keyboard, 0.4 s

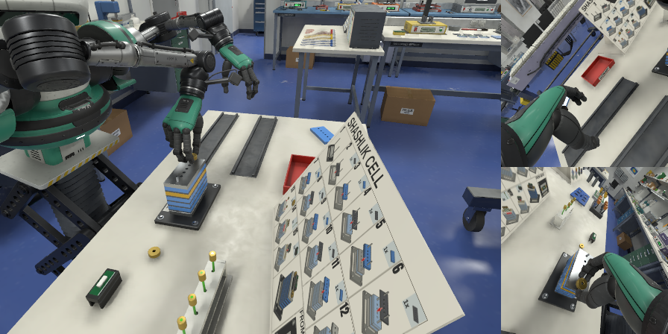R -144 374 633, 0 100 0, -32 0 -95, 22, tips 15 28 125, 24 66 125, 6 66 125, -10 40 66, -21 39 60. L -39 313 913, 0 100 -1, -84 1 54, 77, tips 15 -1 124, 24 -93 126, 6 -93 125, -10 -40 66, -21 -39 60. Base. Camera 496, 0 54 84, 100 0 0

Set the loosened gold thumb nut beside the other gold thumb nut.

R> d1 r1 s1 q2 x18 thumb 1 1 -1 index 0 1 0 middle 0 -2 -1
